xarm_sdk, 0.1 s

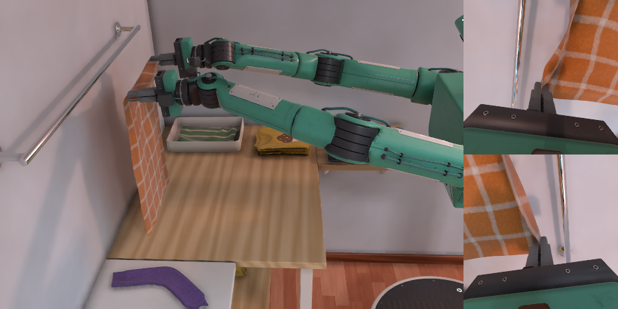R 992 -106 1286, 100 1 -7, 7 0 100, 2. L 985 154 1287, 100 1 -6, -6 -1 -100, 2. Base. Camera 571 1303 1807, 12 -85 -51, -99 -11 -6
right.set_servo_cartesian([991.8, -106.1, 1285.7, 94.1, -0.3, 90.3])
right.set_gripper_position(15)
left.set_servo_cartesian([984.9, 153.7, 1286.6, -93.7, -0.4, -89.6])
left.set_gripper_position(15)
base.move(0.0, 0.0, 0.0)

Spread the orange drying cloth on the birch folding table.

right.set_servo_cartesian([995.5, -106.2, 1281.9, 94.1, -0.3, 90.3])
right.set_gripper_position(0)
left.set_servo_cartesian([988.3, 153.4, 1281.8, -93.7, -0.4, -89.6])
left.set_gripper_position(9)
